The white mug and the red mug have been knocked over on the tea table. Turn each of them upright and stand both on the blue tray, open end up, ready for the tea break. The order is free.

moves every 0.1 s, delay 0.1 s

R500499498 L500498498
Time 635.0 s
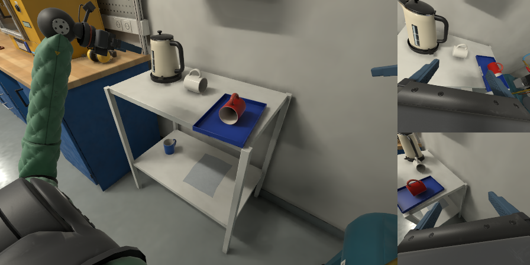C539 R620543374484546587589468533110e673599240 L440552432569545557568484429110e368633341

L508500498500499501500
L521504496499498503500
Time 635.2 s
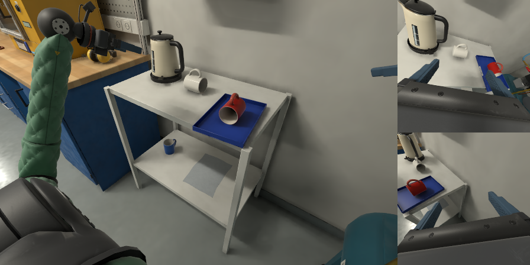C539 R620543373484546587589468533110e673599240 L440553432569545557569484429110e368633341

L533507494498497505500
L540509493498496506500
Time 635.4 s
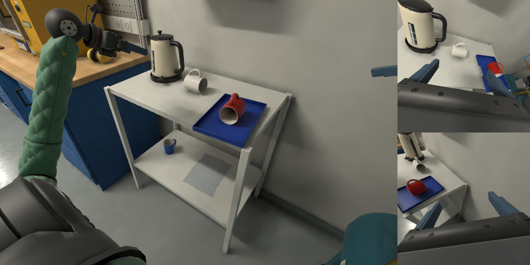C539 R620543373484546587589468533110e673599240 L446554432567548557570486430110e368632342

L544510491498496507500
L547511489497496507500
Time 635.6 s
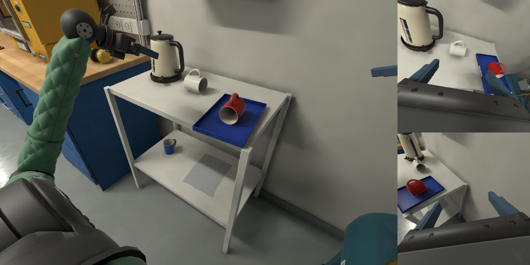C539 R620543373484546587589469533110e673599240 L455557430562552559573488433110e366628343

L549512486497496506500
L548512483497497505500
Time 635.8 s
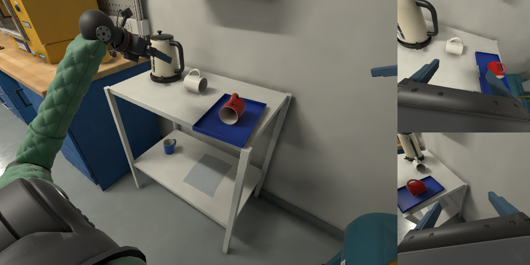C539 R620543373484546587589469533110e673599240 L466560428557557559576490436110e364622346

L547511480497497505500
L548511477498496505500e501461525
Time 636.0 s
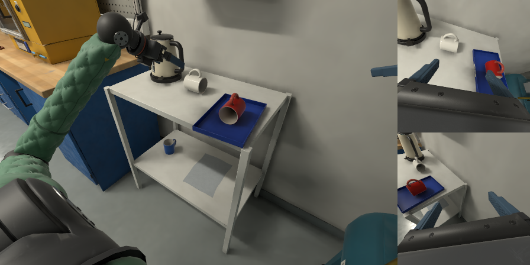C539 R620543373484546587589468533110e673599240 L477563425554560559578492438110e363615350

L541509477499497504500
L535507476499498503500e505469521
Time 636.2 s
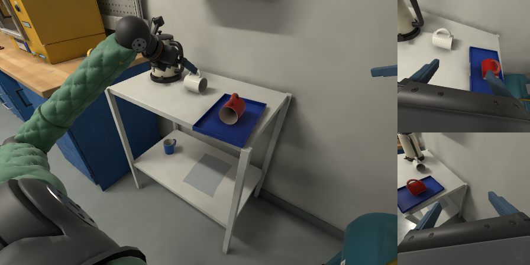C539 R620543373484546587589468533110e673599240 L487566420549563560580494441110e362607355

L531507476499498502500e507472520
L530507473499498502500e519489522
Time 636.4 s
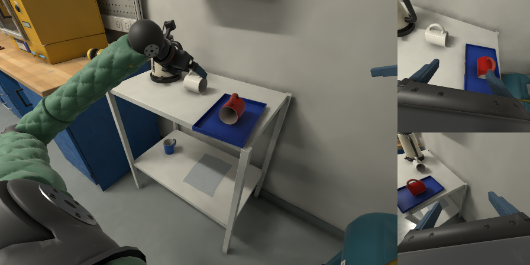C539 R619543373484546587589469533110e673598240 L494568415546564561582496442110e363599360

L532508468500498501500
L536510467500498501500
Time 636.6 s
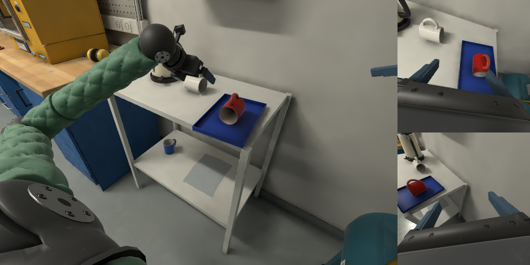C539 R619543373484546587589468533110e673599241 L500570410544565561583497444110e366596364

L538514467500498502500e552525528
L537518474500497502500e548521524
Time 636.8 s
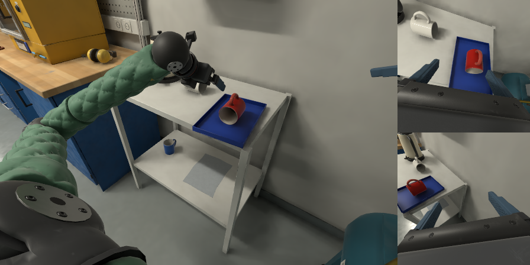C539 R619543373484546587589468533110e673599241 L508573403543566562584498445110e375600370

L533523482500497501500e542522516
L525523492500498501500
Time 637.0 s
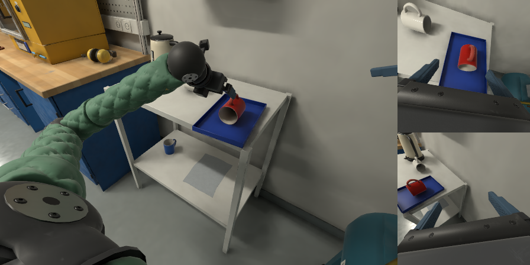C539 R619543373484546587589469533110e672599240 L516577398540566563585499448110e385604375

R499498498 L517522501501499501500
L509515504
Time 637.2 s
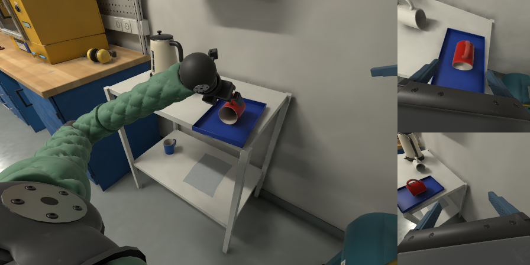C539 R619543373484546587589469533110e672598240 L521583397539566564586500449110e391608377

L503506501500500500500
L501499499
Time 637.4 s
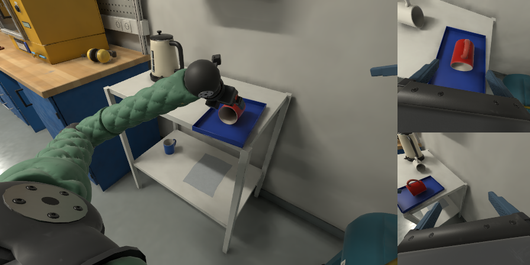C539 R619543373484546587589469533110e672598241 L522586398538566564586500449110e393610376

hold
hold
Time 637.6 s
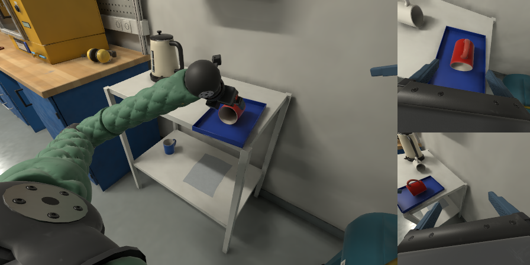C539 R619543373484546587589468533110e672598241 L523586398538566564586500449110e393611377

R501498499
hold
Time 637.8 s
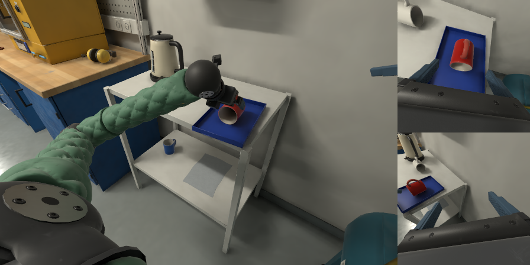C539 R619543373484546587589469533110e672598241 L522586398538566564586500449110e393611377

R500498498 L499497498
L500496497
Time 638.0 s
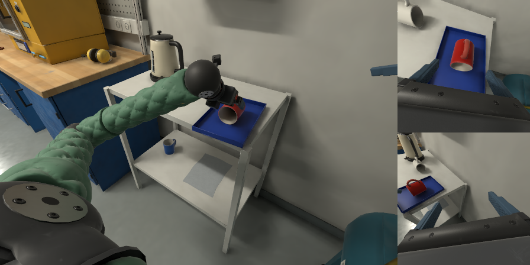C539 R619543373484546587589468533110e672598241 L522586398538566564586500449110e393611377

hold
hold
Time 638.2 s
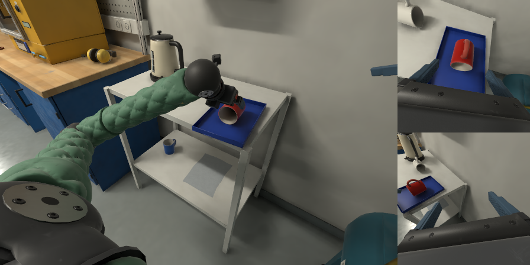C539 R619543373484546587589468533110e672598241 L522585398538566564586500449110e393611377

hold
L505507508500499500500
L510517517
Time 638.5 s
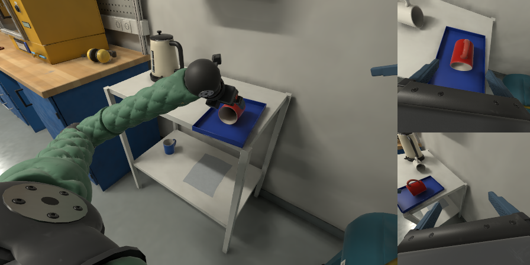C539 R619543373484546587589469533110e672598241 L522585398538566564586500449110e393611377

L513522521500499500500
R500499499 L513522522
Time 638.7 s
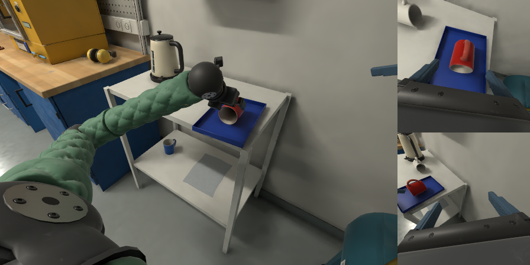C539 R619543373484546587589468533110e672598241 L525589402538567564586500450110e394613376

L512521520
L511518518
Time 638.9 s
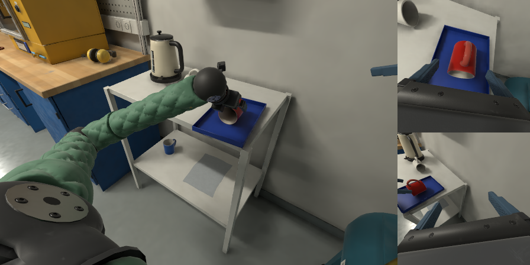C539 R619543373484546587589469533110e672598241 L527595407537567565587500450110e395615376

L509515515501499500500
L507513512
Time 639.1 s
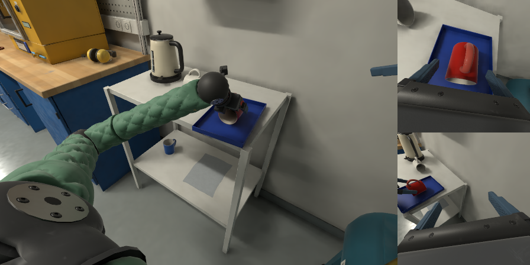C539 R619543373484546587589469533110e672598241 L530599412537566565587500450110e396617375

L506510510500500500500
L505506506
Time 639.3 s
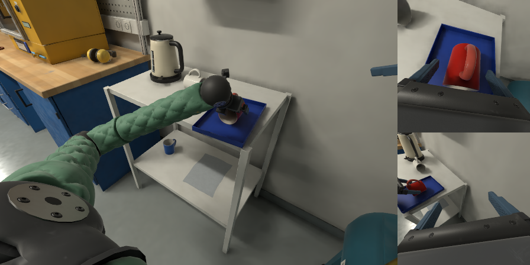C539 R619543373484546587589469533110e672598241 L531602415537566565587500451110e397619375

L503502502
hold
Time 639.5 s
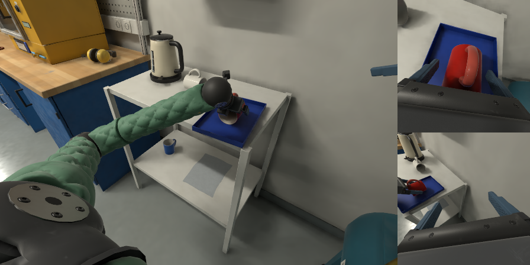C539 R619543373484546587589469533110e672598241 L532604417537567565587500451110e398619374

L500498499
hold
L500498499500500500460
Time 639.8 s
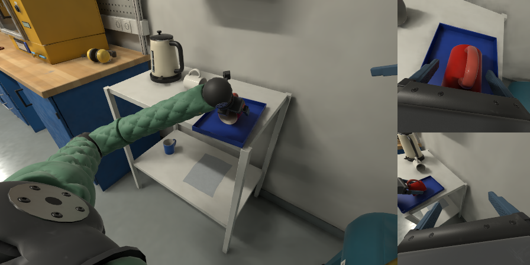C539 R619543373484546587589468533110e672598241 L533605417537567565587500451110e398619374

L500498498500500500460
L500498498500500500460
hold
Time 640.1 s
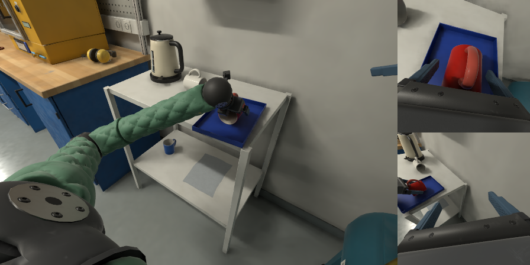C539 R619543373484546587589469533110e672598241 L533605417537567565587500451110e398619374

L500498499501500500460
L500498499501500500490
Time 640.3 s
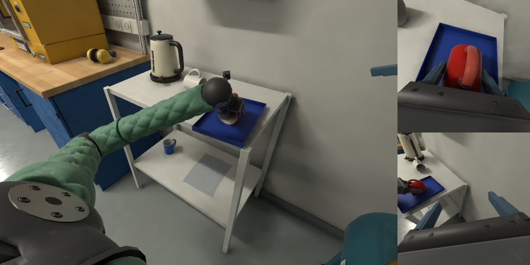C539 R619543373484546587589469533110e672598241 L533605417537567565587500451077e398619374

L500497499501500501490
L500487499502502505490
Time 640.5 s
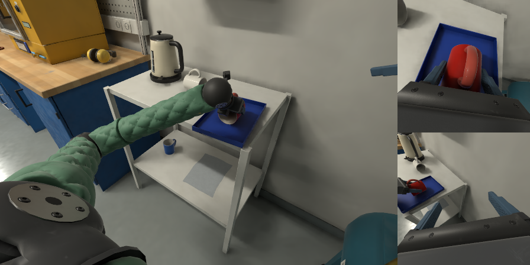C539 R619543373484546587589469533110e672598241 L533605417537566565587500451077e398619374

L499476498505504509500
L498474497507506512500
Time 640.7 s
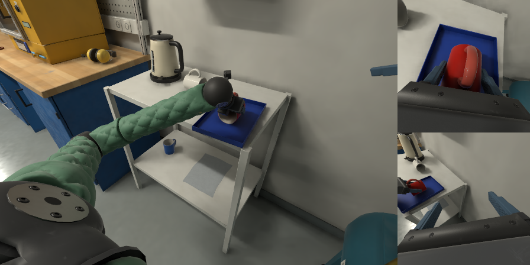C539 R619543373484546587589468533110e672598241 L533603417535567565586504450077e399618376

L497475497508507514500
L497480497507507515500
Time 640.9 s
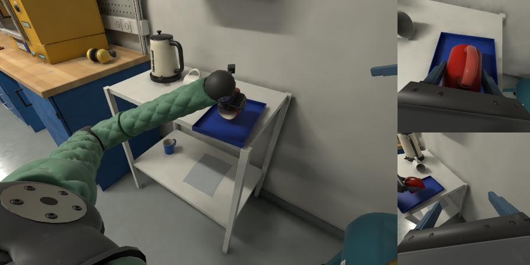C539 R619543373484546587589469533110e672598240 L532598417532566567583514446077e401614378

L496484496507508516500
L496488496506508517500
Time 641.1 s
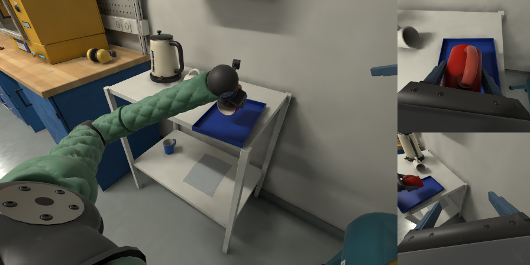C539 R619543373484546587589469533110e672598241 L531594416528566569578526443077e402610381

L496490496506507517500
L496492495505507516500e506483509
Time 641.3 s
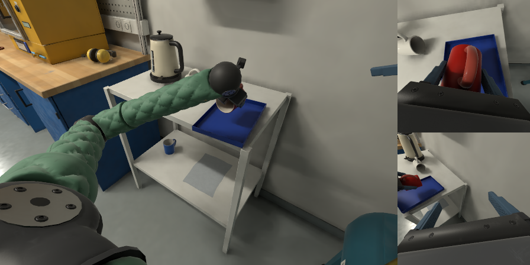C539 R619543373484546587589469533110e672598240 L530591416524566571570539440077e403606383

L496493495504507516500e501472511
L496494495504507517500e501470511
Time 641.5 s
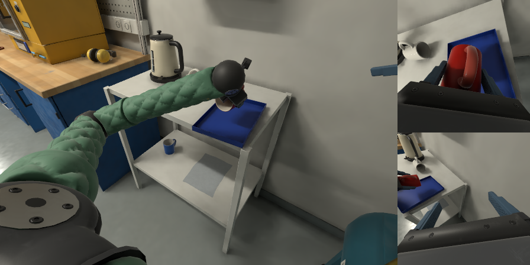C539 R619543373484546587589469533110e672598240 L530590415519566572561550438077e404602385

L496494495503508518500e502469511
L496495494502508517500e504472509
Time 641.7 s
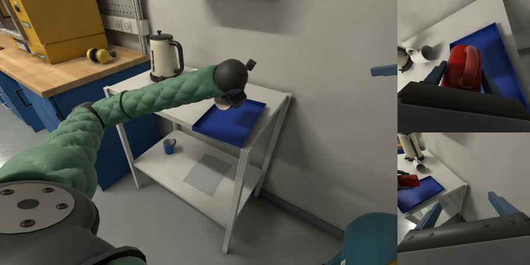C539 R619543373484546587589468533110e672598240 L529590414514566573550559437077e403595388

L495495494502508517500e503472508
L495495494501507517500e504473508
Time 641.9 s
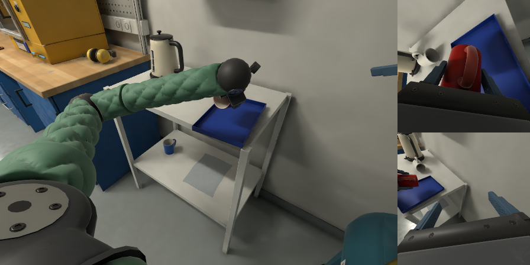C539 R619543373484546587589469533110e672598240 L528589413510567574538566435077e403588390

L495495494501507517500e505471508
L496496494500508517500e506470507
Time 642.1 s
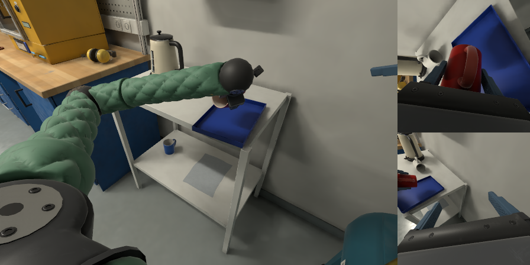C539 R619543373484546587589469533110e672598240 L526588412505567574525571434077e403581391

L495497494499508517500e505472506
L495497493498508517500e508473505
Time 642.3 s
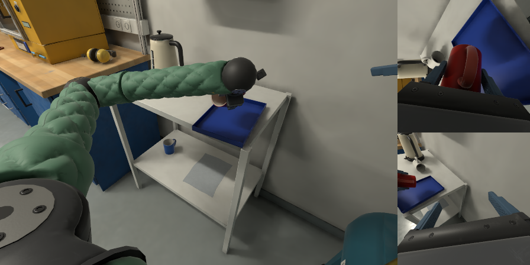C539 R619543373484546587589469533110e672598240 L525588411501568574512573433077e404574392

L496498493498508517500e509471505
L496498493498508517500e508472505
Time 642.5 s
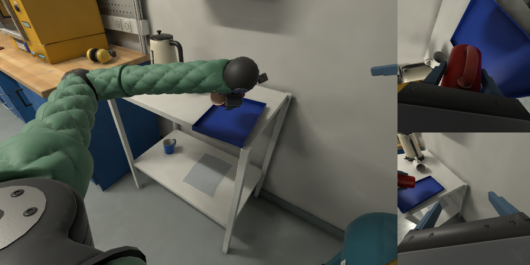C539 R619543373484546587589469533110e672598240 L524588410496569573498573431077e404568393

L495499493497508517500e509475504
Re499501501 L496499494496508517500e509473504
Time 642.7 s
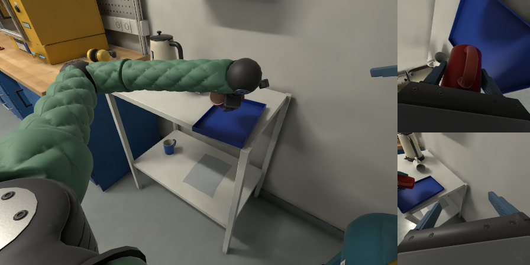C539 R619543373484546587589468533110e672598240 L523589409492569572484571431077e405562394

L496499494496508517500e511467503
L496500494495508516500e510468502
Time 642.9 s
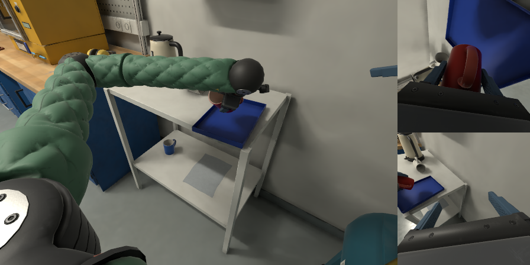C539 R619543373484546587589468533110e672598240 L522589408487570571471565430077e406556395

L496499494494509516500e509468501
L497501494494509515500e510468501
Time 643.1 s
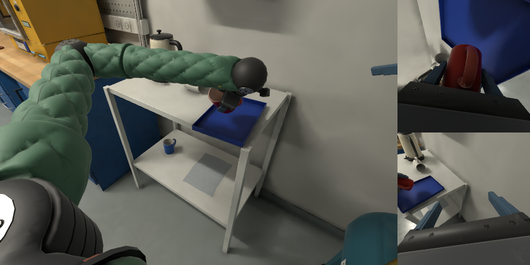C539 R619542373484546587589469533110e672598240 L521589407483570569458558430077e408547395

L497503494494508515500e515467500
L498503495493508515500e515468500
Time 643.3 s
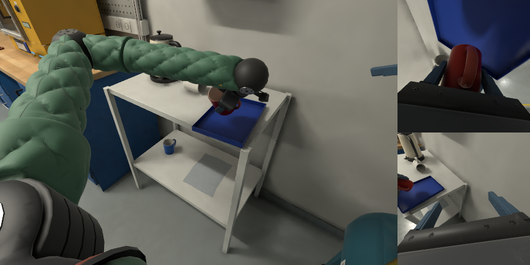C539 R619543373484546587589469533110e672598240 L520591406479571567447549431077e409541395

L498505496492509515500e515469499
L498506496491509514500e515473499
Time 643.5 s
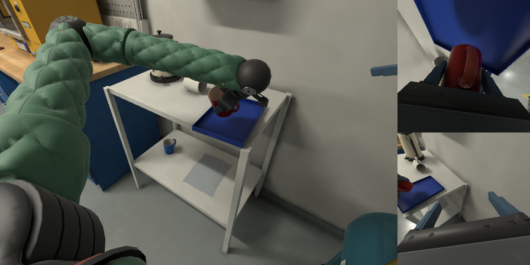C539 R619543373484546587589469533110e672598240 L520591406475572564438539432077e411533394

L498507496491509514500e515485501
L498509496491509513500e513496503
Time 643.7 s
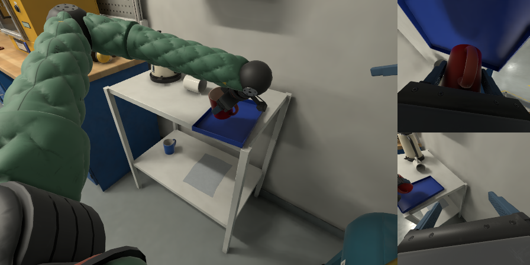C539 R619543373484546587589469533110e672598240 L519594405471574561429527435077e413527394

L498511497492509512500e512501504
L498514497493508510500e512503504
